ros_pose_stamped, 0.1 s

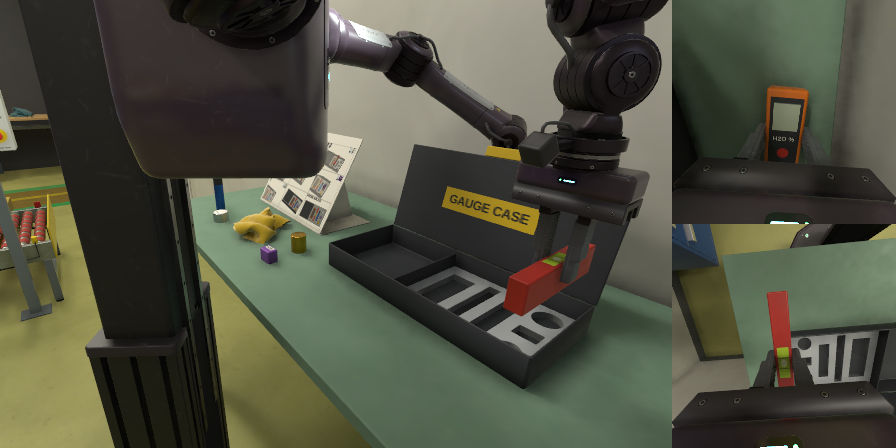R 407 -98 1032, 0 0 -100, -55 83 0, 21. L 571 366 849, 0 0 -100, 90 44 0, 49. Base. Camera 127 -467 1229, 5 93 -36, 100 -5 1
right_pose: {position: {x: 0.4066, y: -0.0982, z: 1.0320}, orientation: {x: 0.288, y: -0.958, z: -0.002, w: 0.000}}
right_gripper: {position: 0.0213}
left_pose: {position: {x: 0.5706, y: 0.3658, z: 0.8486}, orientation: {x: -0.531, y: -0.847, z: -0.001, w: 0.001}}
left_gripper: {position: 0.0494}
base: {forward: 0.0000, left: 0.0000, turn_left: 0.000}

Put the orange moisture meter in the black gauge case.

right_pose: {position: {x: 0.4066, y: -0.0984, z: 1.0323}, orientation: {x: 0.288, y: -0.957, z: -0.002, w: 0.000}}
right_gripper: {position: 0.0000}
left_pose: {position: {x: 0.5712, y: 0.3668, z: 0.8612}, orientation: {x: -0.531, y: -0.847, z: -0.001, w: 0.000}}
left_gripper: {position: 0.0396}
base: {forward: -0.0001, left: 0.0000, turn_left: 0.000}
